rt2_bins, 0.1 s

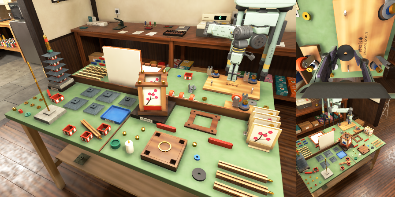R 714 -97 115, 1 -1 -100, -100 10 -1, 49. Base. Camera 1796 -100 642, -74 -38 -56, -43 90 -5

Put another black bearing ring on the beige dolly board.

0 127 145 127 128 128 128 163 128 128 128
